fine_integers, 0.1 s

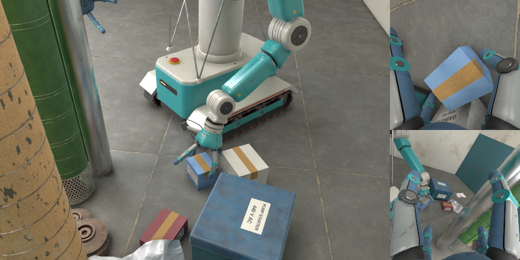R 422 -121 460, -3 100 -7, 97 1 -24, 126, tips 0 -73 123, 72 0 123, 0 72 123, -72 0 123. L 324 310 66, 37 5 -93, -14 -98 -10, 102, tips 0 58 123, 97 0 108, 0 -58 123, -96 0 109. Camera 824 950 840, -47 -63 -61, -80 60 0
42219,-12121,46033,-13534,-10884,-9807,12610,0,-7254,12322,7236,0,12328,0,7236,12329,-7237,0,12328,32407,31033,6605,-30019,2409,-5685,10200,0,5780,12281,9687,0,10798,0,-5760,12294,-9609,0,10872

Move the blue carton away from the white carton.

42221,-12121,46031,-13528,-10893,-9816,12610,0,-7253,12323,7235,0,12329,0,7235,12329,-7235,0,12329,32482,30954,6272,-30020,2407,-5689,10272,0,5799,12269,9658,0,10852,0,-5818,12271,-9572,0,10870
